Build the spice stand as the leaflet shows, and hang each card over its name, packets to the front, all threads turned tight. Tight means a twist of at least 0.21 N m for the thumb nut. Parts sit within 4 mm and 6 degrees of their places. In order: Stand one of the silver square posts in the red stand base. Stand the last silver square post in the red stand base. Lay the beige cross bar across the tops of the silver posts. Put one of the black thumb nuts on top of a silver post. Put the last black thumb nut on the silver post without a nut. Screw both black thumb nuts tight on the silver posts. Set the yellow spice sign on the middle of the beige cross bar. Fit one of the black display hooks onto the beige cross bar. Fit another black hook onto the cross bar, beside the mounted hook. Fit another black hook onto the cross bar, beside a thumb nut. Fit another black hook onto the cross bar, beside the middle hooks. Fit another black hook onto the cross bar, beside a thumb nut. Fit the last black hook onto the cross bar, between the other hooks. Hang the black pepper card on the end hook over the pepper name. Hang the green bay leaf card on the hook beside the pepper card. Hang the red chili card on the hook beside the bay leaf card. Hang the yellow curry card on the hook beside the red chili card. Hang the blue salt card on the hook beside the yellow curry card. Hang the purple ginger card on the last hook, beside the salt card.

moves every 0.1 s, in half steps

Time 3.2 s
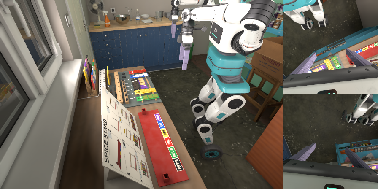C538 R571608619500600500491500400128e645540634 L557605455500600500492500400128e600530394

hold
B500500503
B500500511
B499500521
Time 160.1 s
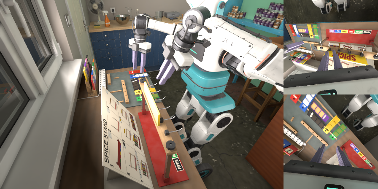C538 R490613455492600497577504437049e500559531 L515587385469590530531540414017e590552319

R482562607507454483500 L502510627533496493500
R481566605505454483500 L500510618529498492500
R482572601505452483500e531538567 L500508596522498494500e466490511
R483576597503452482500e532534557 L500506566516498496500e476490510
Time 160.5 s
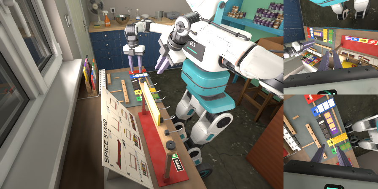C538 R486625475505600500593496463049e506569548 L516588408473585546536553423017e581550322

R485580591499452481500e528536547 L500504537511498499500
R483588584497450481500e522534533 L500504515
R484588572497452481500
R486582556497456482500
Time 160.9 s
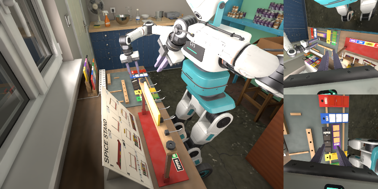C538 R482646496521598503598479503049e511577556 L516589415474582551538557427017e579550323

R489570539495468488500
R493556519497482495500
R496536507501492498500
R499516502
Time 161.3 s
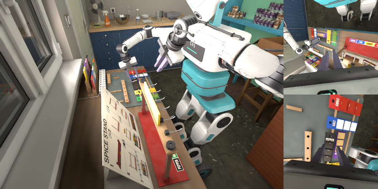C538 R481658502527596505594473519049e511582555 L516589415474582551537557427017e580550323

L500500500
R500500500499500502500
hold
hold
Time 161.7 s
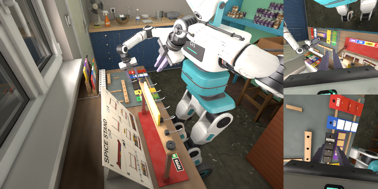C538 R481659502526596505594473519049e511582555 L516589415474582551537557427017e580550323

hold
R501512498
R501526498
R502530499
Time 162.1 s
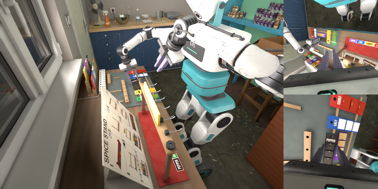C538 R481662502526596505594473519049e511583555 L516589415474582551537557427017e580550323

R501522498500500500497
R500512500500500500497
R500504500500500500497
R502502501500500500497
